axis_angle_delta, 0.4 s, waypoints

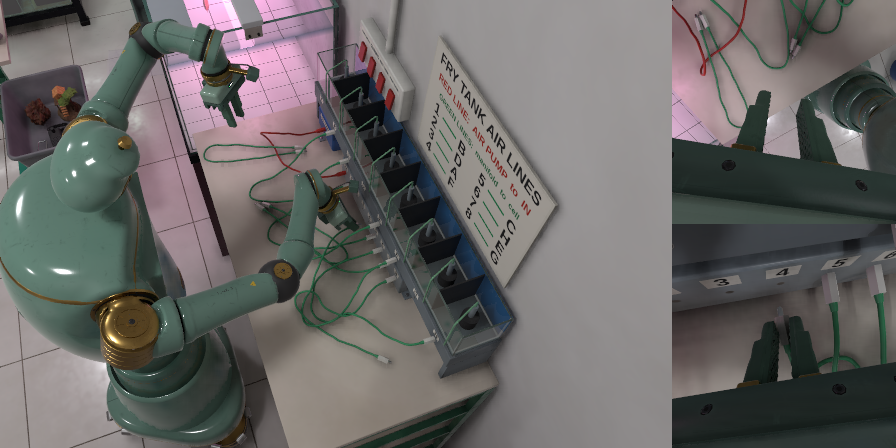R 623 15 44, 51 -19 -84, -1 -98 22, 12. L 395 241 322, 13 -13 -98, -70 -71 0, 26. Base. Camera 276 -717 1351, 20 49 -85, 93 -35 2

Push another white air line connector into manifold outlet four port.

right position: 0.8 -0.3 0.6; rotation: 0.29 -0.51 0.81 0.4; gripper: 0.0
left position: 0.0 0.0 -0.1
base: 0.0 0.0 0.0
